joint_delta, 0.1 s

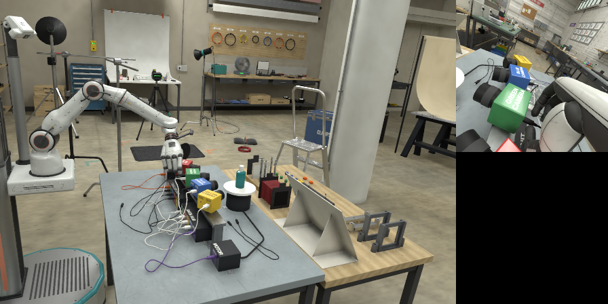R joints 10 37 83 -77 78 104, 689 -302 158, 14 -23 -96, -28 -94 19, 10, tips 24 44 154, 25 90 156, 9 62 105, -14 57 94, -30 55 84. Torso joints 509. Base. Camera 239 -1873 836, 39 87 -31, 92 -38 8

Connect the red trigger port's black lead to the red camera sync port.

R498464527501508490499t500500500i500500500m500500500r500500500l500500499 B500500500
